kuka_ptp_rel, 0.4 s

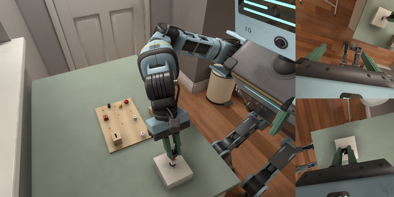R joints 149 20 -99 83 -58 70 -28, 573 1 114, 2 42 -91, 100 -6 -1, 17. L joints 166 42 -82 100 127 -115 69, 420 206 278, 0 0 -100, 0 -100 0, 110. Torso joints 233. Base. Camera 778 251 617, -34 -66 -67, -88 48 -3

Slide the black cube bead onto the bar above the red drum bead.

R: PTP_REL {A1 -0.19, A2 -0.04, A3 -0.03, A4 -0.03, A5 -0.11, A6 -0.13, A7 -0.08}
R: GRIP(31.1)
